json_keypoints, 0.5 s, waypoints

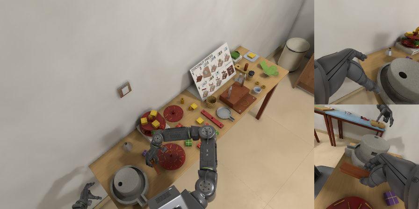R 427 -145 900, -41 10 -91, 27 96 -1, 19, tips 12 23 104, 20 54 106, 5 54 105, -8 36 47, -18 35 43. L 507 211 985, -5 -61 -79, -99 10 -2, 81, tips 13 10 103, 20 -88 105, 6 -89 105, -9 -34 55, -19 -33 49. Base. Camera -59 49 2257, 49 -31 -81, -65 -75 -11
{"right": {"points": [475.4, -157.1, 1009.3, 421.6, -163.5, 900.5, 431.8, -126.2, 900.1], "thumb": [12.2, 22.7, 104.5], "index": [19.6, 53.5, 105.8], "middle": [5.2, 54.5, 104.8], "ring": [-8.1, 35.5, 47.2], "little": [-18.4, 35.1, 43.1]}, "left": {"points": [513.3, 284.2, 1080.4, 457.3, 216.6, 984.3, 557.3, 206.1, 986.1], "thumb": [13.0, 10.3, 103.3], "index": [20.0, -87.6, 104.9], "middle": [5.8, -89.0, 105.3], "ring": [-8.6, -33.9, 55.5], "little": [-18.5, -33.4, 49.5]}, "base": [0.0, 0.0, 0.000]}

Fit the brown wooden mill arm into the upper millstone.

{"right": {"points": [469.0, -189.2, 1021.1, 427.3, -157.9, 912.4, 445.6, -143.1, 912.2], "thumb": [15.1, 46.6, 95.5], "index": [17.8, 40.1, 101.3], "middle": [4.9, 45.1, 101.2], "ring": [-9.1, 36.5, 47.2], "little": [-18.1, 34.8, 43.4]}, "left": {"points": [513.2, 283.6, 1080.6, 457.3, 216.3, 984.3, 557.3, 205.8, 986.1], "thumb": [13.5, 9.6, 103.5], "index": [20.6, -89.5, 104.1], "middle": [5.7, -89.2, 105.3], "little": [-17.6, -33.7, 49.0]}}
